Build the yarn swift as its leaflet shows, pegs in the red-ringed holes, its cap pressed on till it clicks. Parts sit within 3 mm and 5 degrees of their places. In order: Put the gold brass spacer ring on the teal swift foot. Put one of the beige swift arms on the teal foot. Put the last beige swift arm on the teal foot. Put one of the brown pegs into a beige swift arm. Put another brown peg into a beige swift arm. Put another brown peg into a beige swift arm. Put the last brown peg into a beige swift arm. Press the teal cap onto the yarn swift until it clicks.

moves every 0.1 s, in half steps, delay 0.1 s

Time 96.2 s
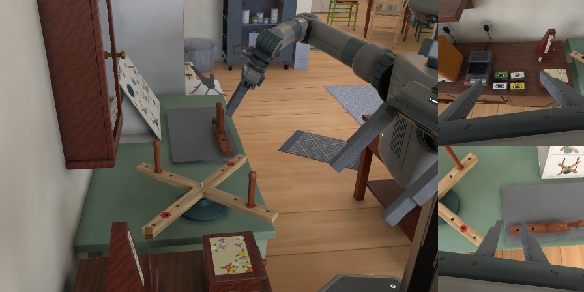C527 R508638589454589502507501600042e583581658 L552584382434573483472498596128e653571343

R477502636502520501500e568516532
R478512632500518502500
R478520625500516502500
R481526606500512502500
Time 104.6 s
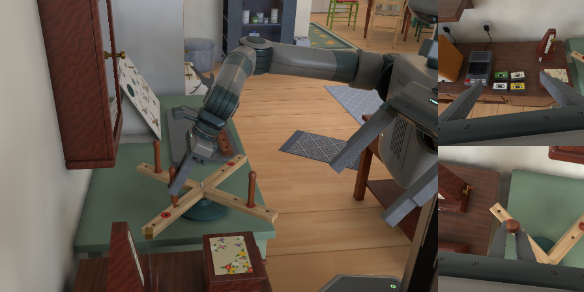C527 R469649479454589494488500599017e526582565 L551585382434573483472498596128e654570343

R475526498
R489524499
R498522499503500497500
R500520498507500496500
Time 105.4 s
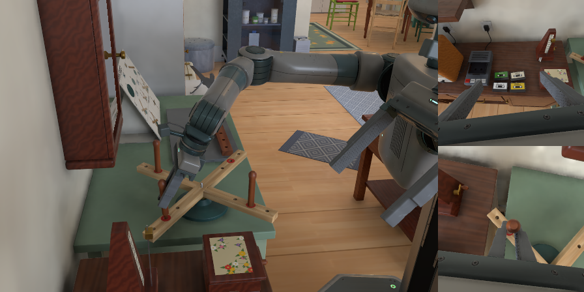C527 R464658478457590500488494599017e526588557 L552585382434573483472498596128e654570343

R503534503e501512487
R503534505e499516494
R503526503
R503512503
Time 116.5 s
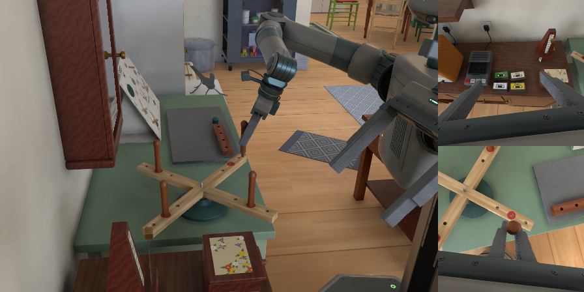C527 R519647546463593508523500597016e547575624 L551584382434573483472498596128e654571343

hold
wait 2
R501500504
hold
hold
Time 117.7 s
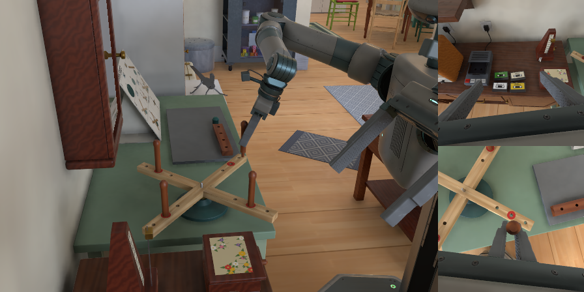C527 R519647546463593508522500597016e547575625 L552584382434573483472498596128e654571343

R450530515
R466532511
R481528507
R497526505497500503500
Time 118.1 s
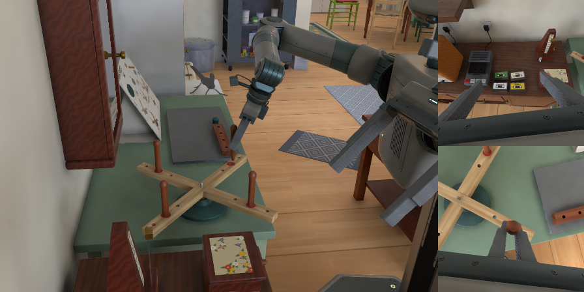C527 R510653548464593508523500597016e547581626 L551584382434573483472498596128e654571343

R503524503493500506500
R505522505489500507500
R506524507487500507500e519522528
R503528505489500507500
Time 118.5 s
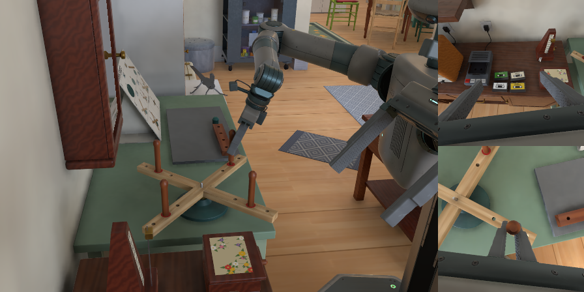C527 R510657549462592506522503597016e548584628 L552584382434573483472498596128e654571343

R503532503493500506500
R502536501495500503500
R502534500
R502526500
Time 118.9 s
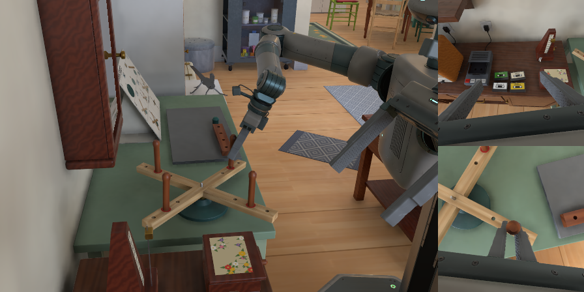C527 R510662549458591501522509597016e550588631 L552584382434573483472498596128e654571343

R502512501
R502496501503500497500
R500486502507500494500
R500478500509500494500
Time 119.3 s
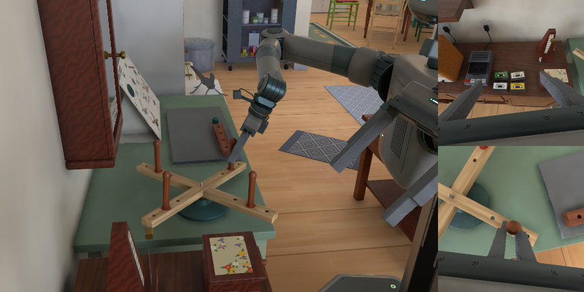C527 R511664549458591501522510597016e549589631 L552584382434573483472498596128e654571343

R500476500511500493500
R500476498511500493500
R500480498511500493500
R500486500
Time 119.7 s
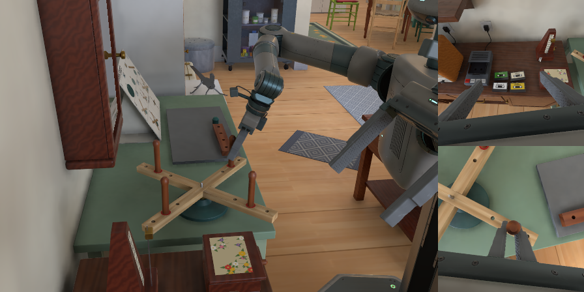C527 R510660548462592506523502597016e547585627 L552584382434573483472498596128e654571343

hold
hold
hold
R502498501
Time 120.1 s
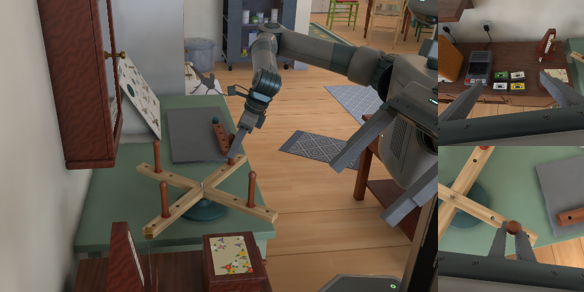C527 R510659548464593508523500597016e546584626 L551584382434573483472498596128e654571343

hold
R502498501500500500525
hold
hold
hold
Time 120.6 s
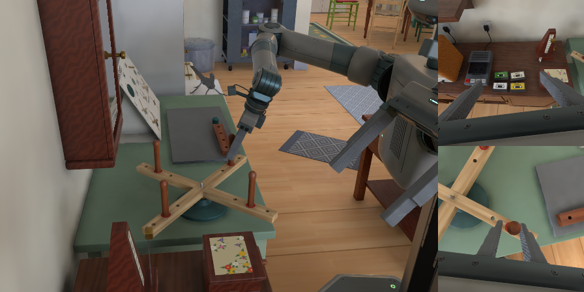C527 R510659548464593508523500597042e546584626 L552584382434573483472498596128e654571343

R511492501
R527482499e501480498
R545470507500502502500e507474502
R560462518500504502500
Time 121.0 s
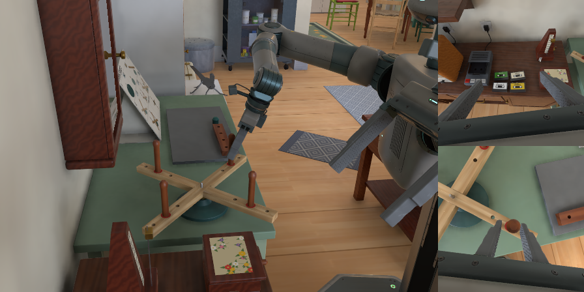C527 R511658548464593508523500597041e546583626 L551585382434573483472498596128e654571343

R562466542500508502503
R555472569500510500500
R537484596500512500500
R515494618500512500500e590506595
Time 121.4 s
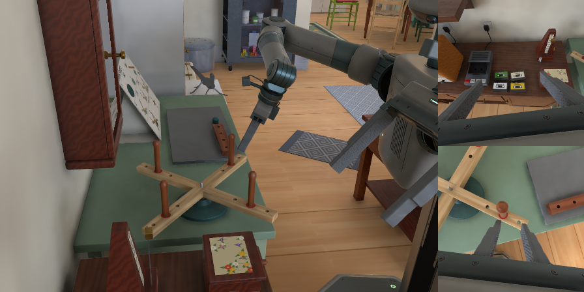C527 R522652555463592510527500596044e554580635 L552585382434573483472498596128e654571343

R498500629502512501500e600512601
R484504634502512501500e604518593
R476506634502512501500e604522585
R470508633500512502500e604524575
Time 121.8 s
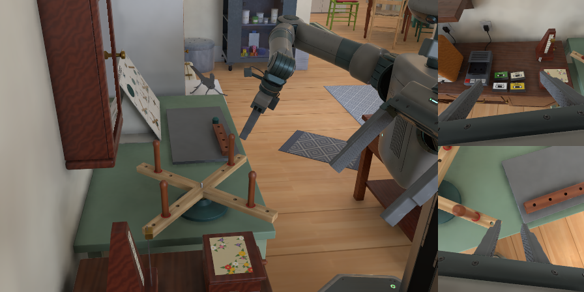C527 R522652574463592512532500595044e567581647 L552584382434573483472498596128e654571343

R466506634500512502500e596524560
R464506633501512504500e592520553
R463506631503512503503
R463506629503512503500
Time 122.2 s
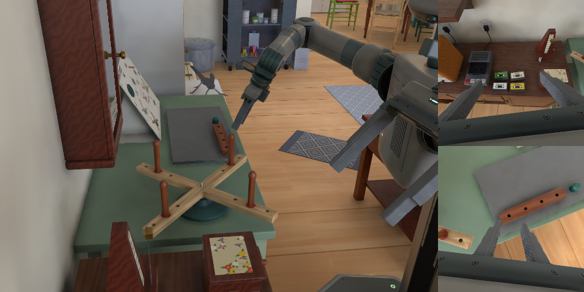C527 R516653596463592515539500592044e584585659 L552584382434573483472498596128e654571343

R463506631502512501500
R463508631500512502500
R463510631500512502500
R463512631501510504500e541512514
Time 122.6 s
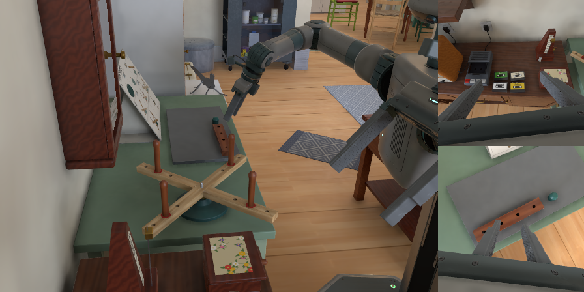C527 R510655618464591518545500589047e595589664 L552584382434573483472498596128e654571343

R465514631503510503500e536504512
R467520630503510503500
R469528623502510501503
R470534617500508502500
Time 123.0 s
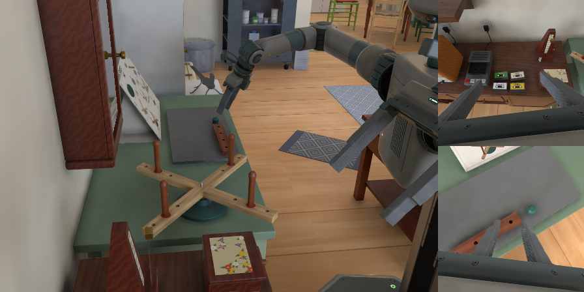C527 R503658640464591521550500586047e602590667 L552584382434573483472498596128e654571343

R475538597500506502500
R481534573
R490526544502504501500
R495512522
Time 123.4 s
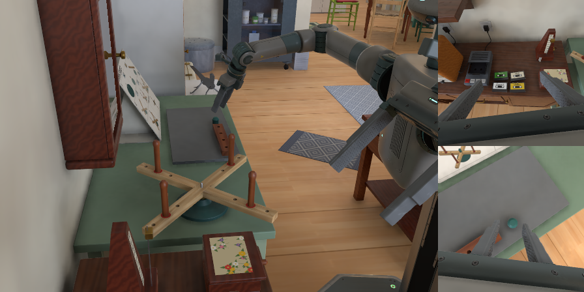C527 R498665658465591522554501584050e603593667 L551584382434573483472498596128e654571343

hold
hold
hold
hold
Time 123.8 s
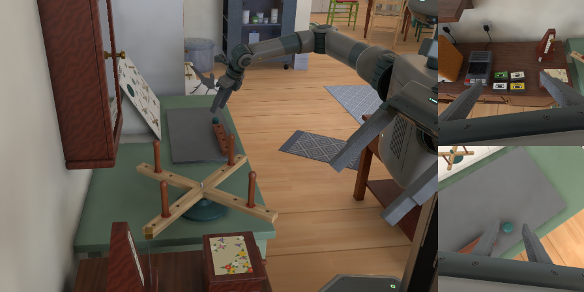C527 R498666660465591523555500584050e603593667 L552584382434573483472498596128e654571343

hold
R501498498
R501498496
hold
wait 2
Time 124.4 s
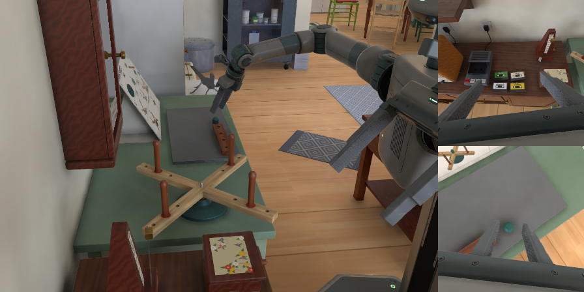C527 R498666660465591523555500584050e603593667 L552584382434573483472498596128e654571343

R498514499
R493532498
R493548496
R495556497
R498550499
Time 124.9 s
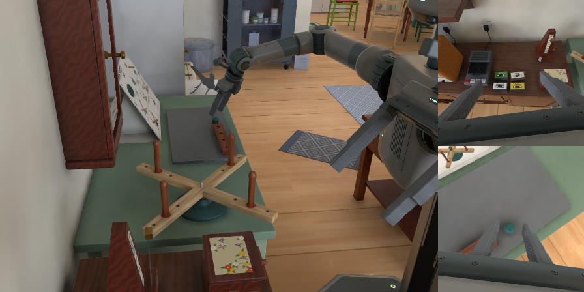C527 R497671659465591523555500584050e600595666 L552584382434573483472498596128e654571343

R500540500
R502522500
R502510500
hold
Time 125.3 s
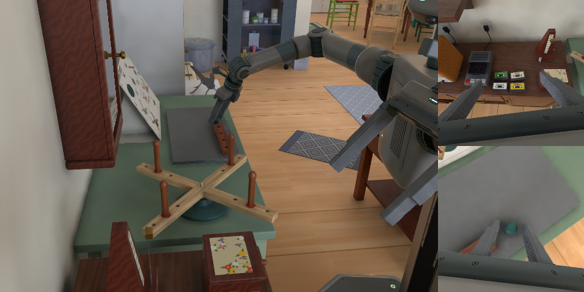C527 R496678659465591523555500584050e600596666 L552584382434573483472498596128e654571343

hold
R502498500500498500460
R502498500500500500460
R502498500500500500460
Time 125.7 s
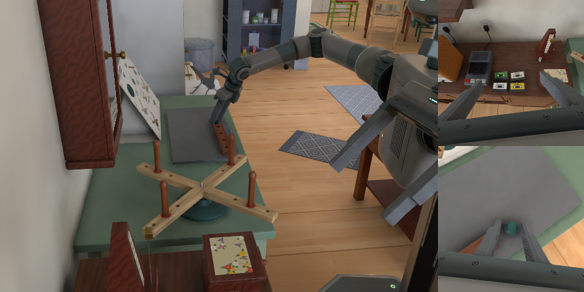C527 R496678659465591523554500584030e600596666 L552584382434573483472498596128e654571343

R502498500500500500490
R502498500500500500490
R502498500500500500490
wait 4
R501478498
R501460489500498500500e502484500
R499440463500494500500
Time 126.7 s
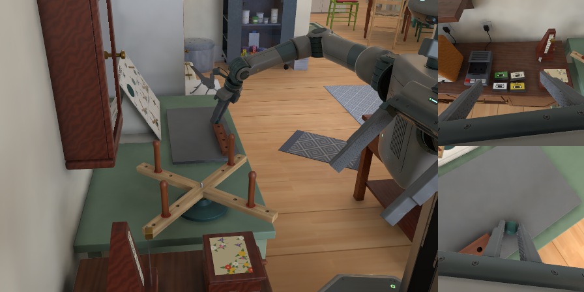C527 R496677659465591523555500584027e600596666 L551584382434573483472498596128e654571343

R500436434500490500500
R499440399500486500500
R500448376500482500500
R498456362500480500500e457482484
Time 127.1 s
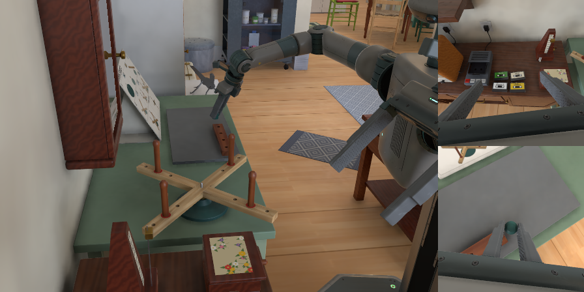C527 R496668650464591522551500586027e599593666 L552584382434573483472498596128e654571343

R499462358498480500500e449482480
R499468356498480500500e445478477
R499472356498478500500e439480472
R499474356500478498500
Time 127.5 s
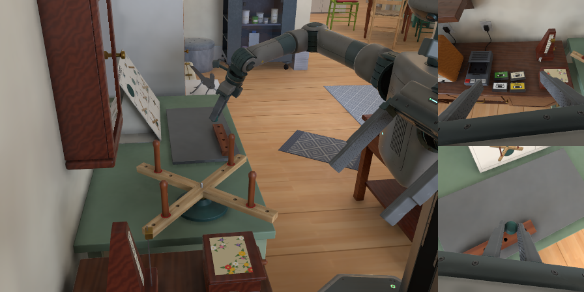C527 R496662627461590517541500591027e591590663 L552584382434573483472498596128e654570343

R499474356500478498500
R498474354500480498500
R498474354500480500500e416476447
R498476354498478500500
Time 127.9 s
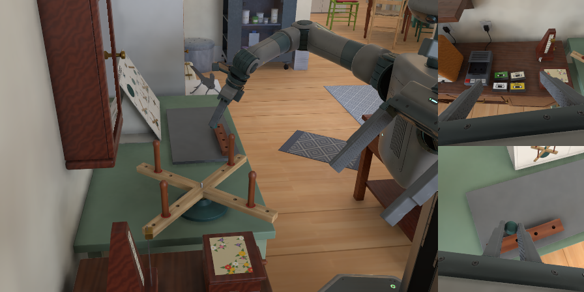C527 R495657599460591512527500596027e575586654 L551584382434573483472498596128e654571343

R500476355498478500500
R500478355498478500500
R500478355500480500500e414476423
R500478354500480500500e415474416
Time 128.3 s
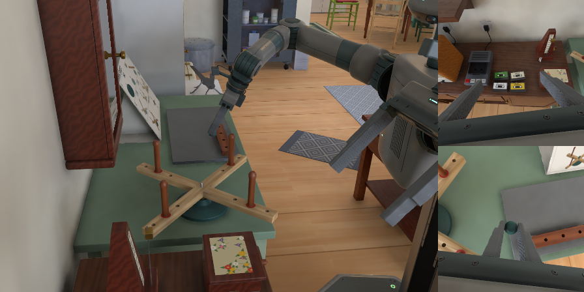C527 R494653575458591506515500599027e561583643 L552584382434573483472498596128e654571343

R500480355500480500500e417476408
R502482355500480500500e420482403
R502486355498480500500e425486401
R502490355498480500500e428492395
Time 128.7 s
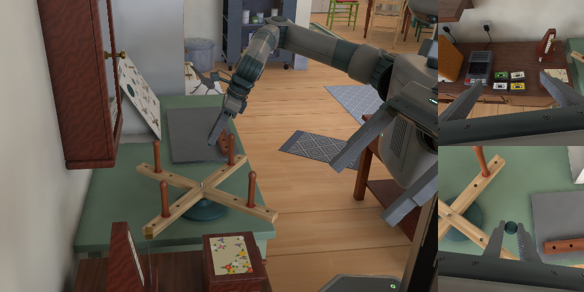C527 R494650550458591502504499600027e547579627 L551584382434573483472498596128e654571343

R502498355498480500500e434496393
R504508361498482500500e439504392
R504520371498482500500e447512398
R505526398e459514413
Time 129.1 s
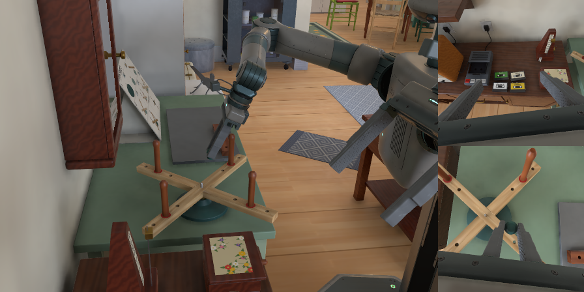C527 R494650529458591498494500600027e539578613 L552585382434573483472498596128e654571343

R503526429498492500500e472518437
R503518462
hold
hold
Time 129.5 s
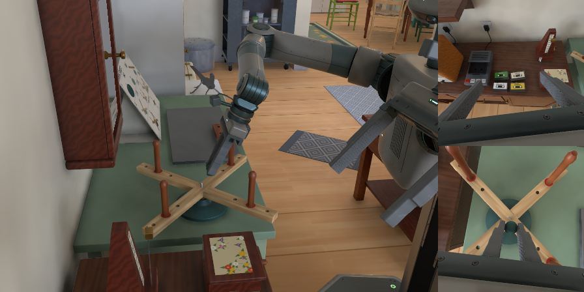C527 R494655514458591495488500599027e533581601 L551585382434573483472498596128e654571343

hold
hold
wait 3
R501498506
hold
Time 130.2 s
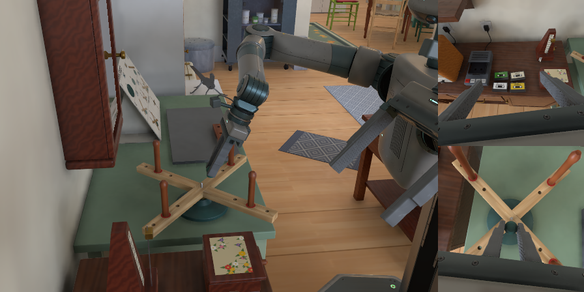C527 R494655514458591495488500599027e533581601 L552584382434573483472498596128e654571343

hold
R502498501
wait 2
R487504499
R473512499
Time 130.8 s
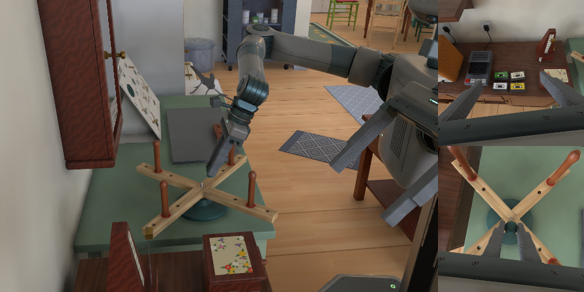C527 R494655514458591495488500599027e533581601 L552585382434573483472498596128e654571343

R462520497
R464524497500498502500
R477524498
R489524499
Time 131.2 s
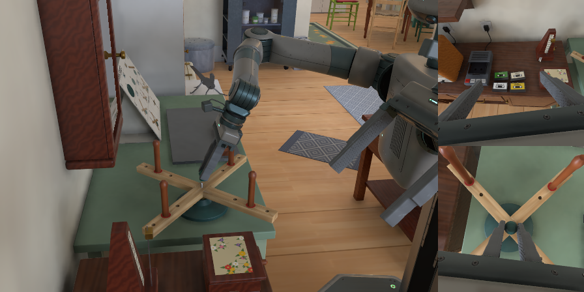C527 R488658513458591495488500599027e532583600 L551585382434573483472498596128e654571343

R500522500
R502522501
R502522501
R502524501
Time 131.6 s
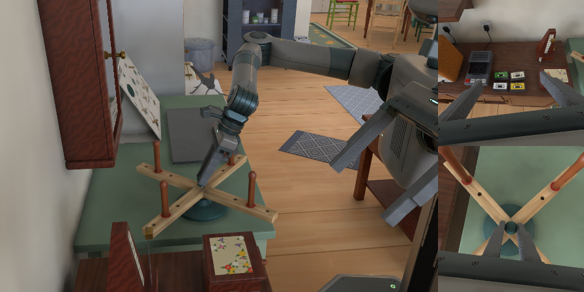C527 R488662513458590495487500599027e532586599 L552584382434573483472498596128e654571343

R502524501
R502526501
R503528503
hold
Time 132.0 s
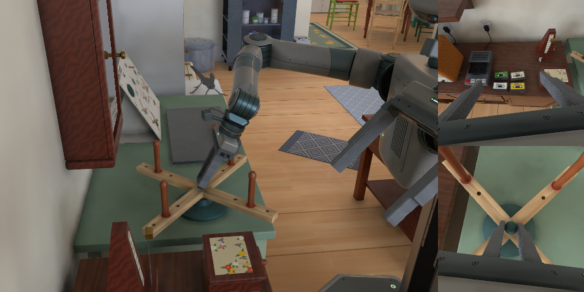C527 R488664513456590494487500599027e532588599 L552584382434573483472498596128e654571343

hold
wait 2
R503512503
R503506503
R503500503
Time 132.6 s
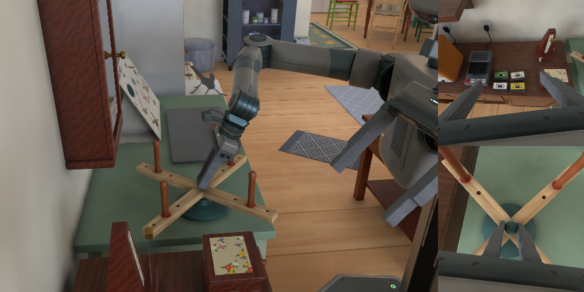C527 R488665513456590494487500599028e532589599 L552584382434573483472498596128e653571343

R503494503
hold
hold
hold
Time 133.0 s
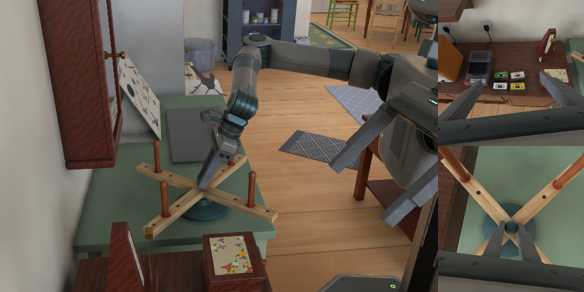C527 R488665513458590494487500599027e532589599 L551585382434573483472498596128e654571343

R502494501500502500523
hold
hold
R502498501
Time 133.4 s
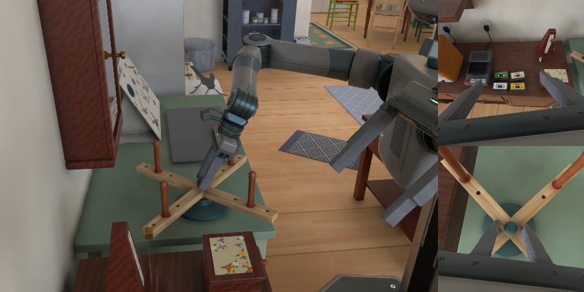C527 R488664513458591495488500599050e532588599 L552584382434573483472498596128e654571343

R505488503500500500503e500488500
R511468503e503476503
R522440505500500500506e506458507
R532414504e511444510
